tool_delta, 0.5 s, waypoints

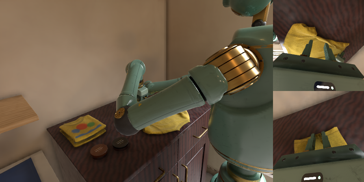R -58 461 1020, -56 66 50, 72 9 69, 22. L -14 357 742, 0 98 19, -64 -15 75, 39. Base. Camera 487, -2 35 94, 100 6 0

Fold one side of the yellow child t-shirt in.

R515500463501497508516 L500500500 B500500500
